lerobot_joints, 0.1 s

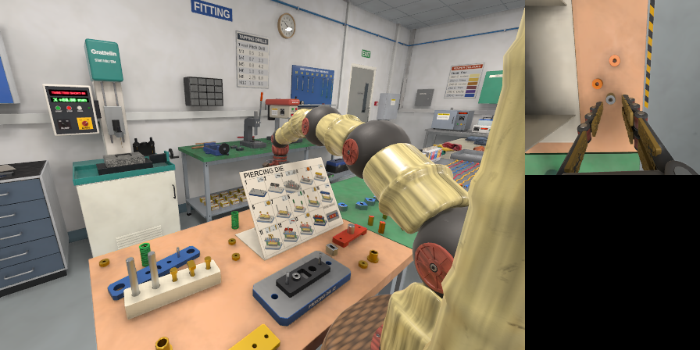R joints 17 66 7 35 0 71 63, 835 -247 64, 0 1 -100, 99 17 0, 39. Torso joints 239. Base. Camera -44 337 496, 83 -47 -29, -49 -87 1
{"j1.pos": 17.2, "j2.pos": 65.6, "j3.pos": 7.3, "j4.pos": 35.4, "j5.pos": 0.3, "j6.pos": 71.4, "j7.pos": 62.9, "grip.pos": 29, "t1.pos": 239.4, "forward.pos": 0.0, "left.pos": 0.0, "turn_left.pos": 0.0}

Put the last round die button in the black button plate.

{"j1.pos": 17.2, "j2.pos": 65.0, "j3.pos": 8.1, "j4.pos": 36.2, "j5.pos": 0.4, "j6.pos": 70.4, "j7.pos": 62.9, "grip.pos": 29, "t1.pos": 239.4, "forward.pos": 0.0, "left.pos": 0.0, "turn_left.pos": 0.0}
